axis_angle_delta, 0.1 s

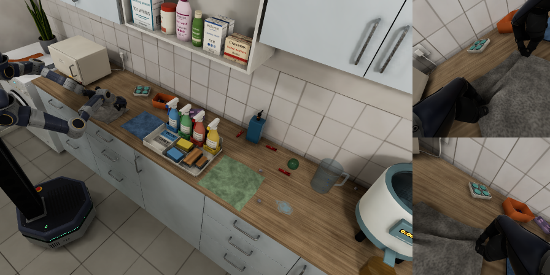R 638 23 41, -4 15 -99, 94 33 1, 0, tips 13 38 124, 17 47 124, 6 46 62, -10 44 56, -22 42 51. L 520 165 18, 7 -15 -99, -94 -33 -1, 0, tips 16 -37 125, 16 -54 126, 6 -45 63, -10 -43 56, -22 -42 51. Base. Camera 334 -1471 1197, 41 58 -70, 85 -52 7

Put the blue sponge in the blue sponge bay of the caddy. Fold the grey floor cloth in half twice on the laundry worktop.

right position: -3.2 -1.2 0.4; rotation: 0.02 1.00 0.10 0.2; thumb: 0.3 1.5 -0.5; index: 0.2 -1.2 -0.6; middle: 0.0 0.0 0.0; ring: 0.0 0.0 0.0; little: 0.0 0.0 0.0
left position: 0.0 0.0 -0.3; rotation: 0.67 0.67 0.32 0.2; gripper: 0.0; thumb: 0.1 -1.7 -0.6; index: 0.3 1.7 -0.7; middle: 0.0 0.0 0.0; ring: 0.0 0.0 0.0; little: 0.1 0.1 0.1
base: 0.0 0.0 0.0
